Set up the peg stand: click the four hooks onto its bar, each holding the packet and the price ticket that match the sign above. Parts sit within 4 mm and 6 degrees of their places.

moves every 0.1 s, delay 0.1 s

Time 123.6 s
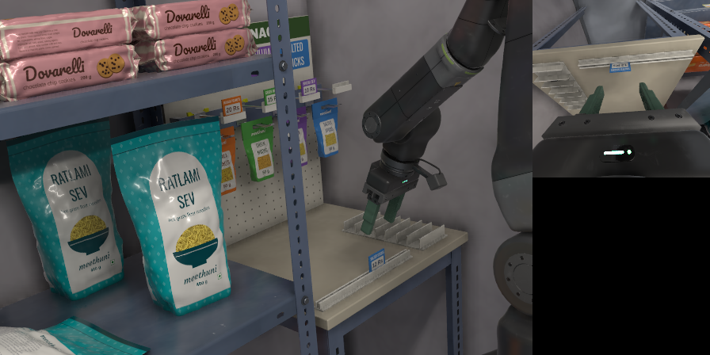C516 R546616537473593527429500430065e583493465

R498515502
R499505501
hold
hold
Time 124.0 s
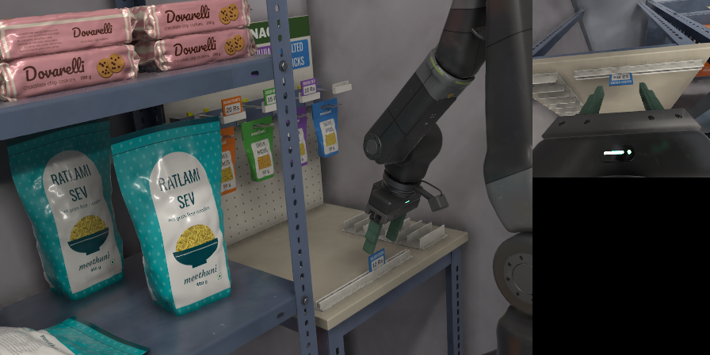C516 R545622538473593527429500430065e580494469

hold
hold
R500500500
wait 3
R498509502
R495518505
R494520506
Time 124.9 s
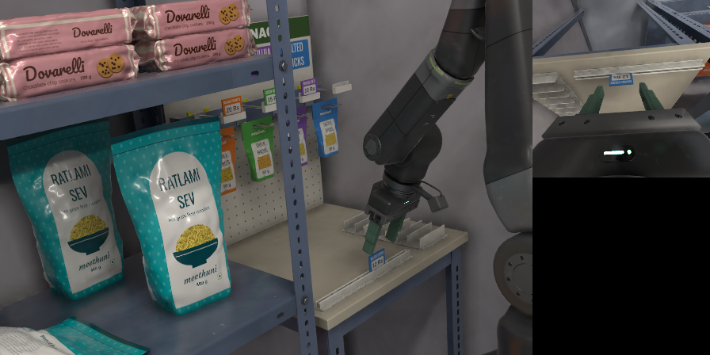C516 R545624538473593527429500430065e577495473

R496516505
R498509502
hold
hold
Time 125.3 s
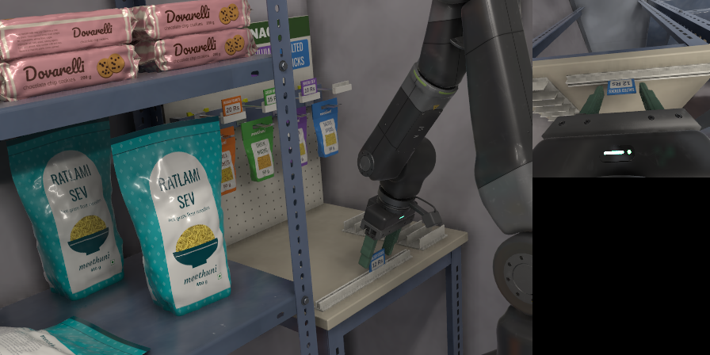C516 R543630540473593527429500430065e573496478

R501499499500500500483
hold
hold
R500500500
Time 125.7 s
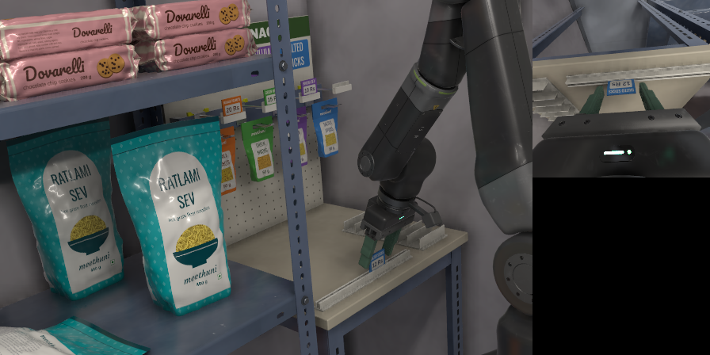C516 R543630540474593527429500430065e573496478

hold
hold
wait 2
R500485501
R500469503
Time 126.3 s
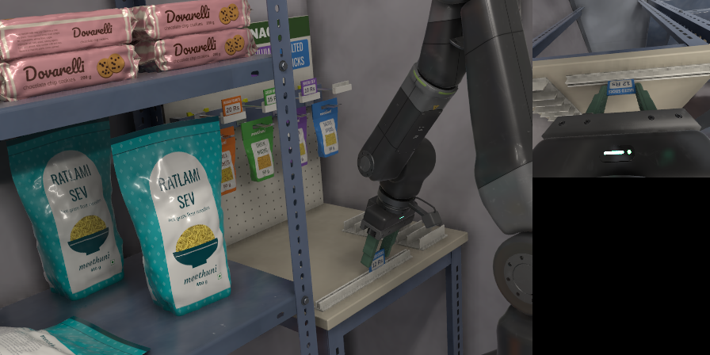C516 R543630540474593527429500430050e574496476

R501460515
R501459527
R501459535
R501459537
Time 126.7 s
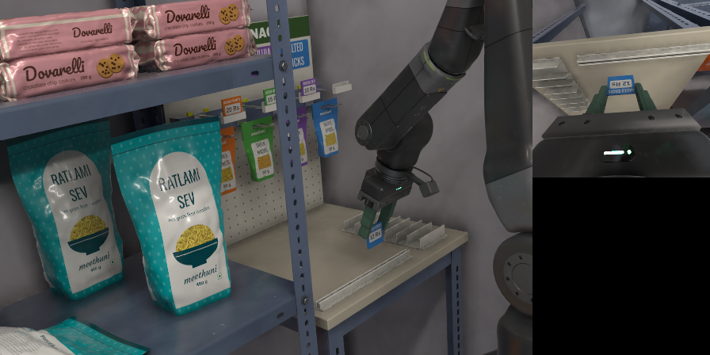C516 R543613548473593527429500430050e581494470

R501460538
R501460538
R502460538
R501460538
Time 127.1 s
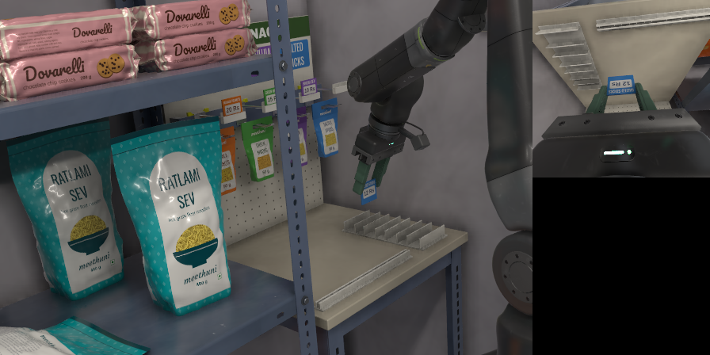C516 R544595565473593526429500430050e582494473

R501460537
R501460537
R501459537
R501460538
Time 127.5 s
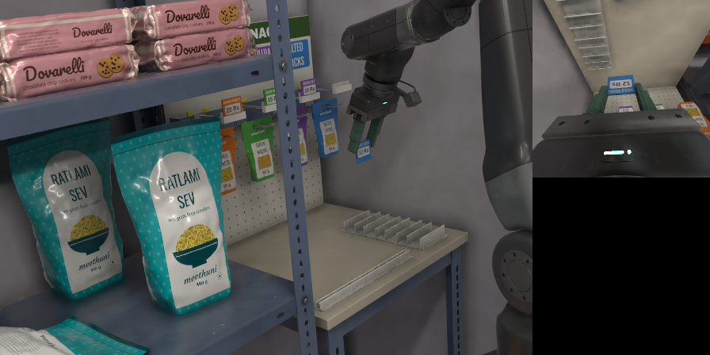C516 R544578581474593526429500430050e580496481

R501460537
R501460537
R501459537
R501460537
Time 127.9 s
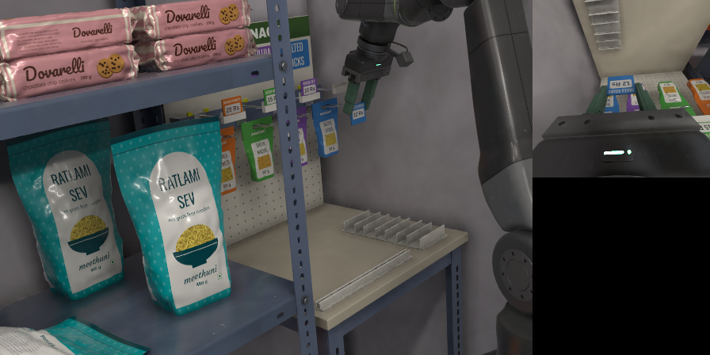C516 R545560598474593526429500430050e577500493

R501460537
R499462536
R494475532
R489488525
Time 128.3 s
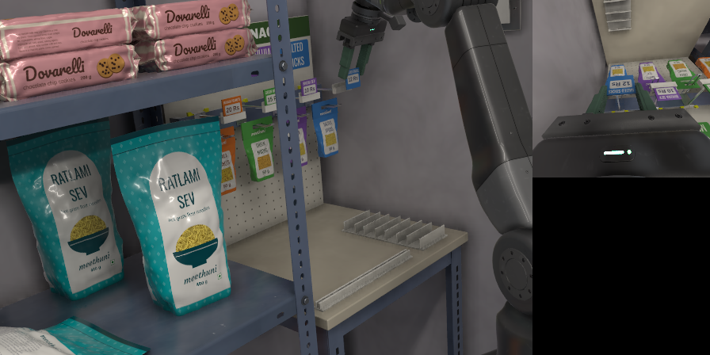C516 R545544614474593526429500430050e573510510

R490496514
hold
R500498499
hold
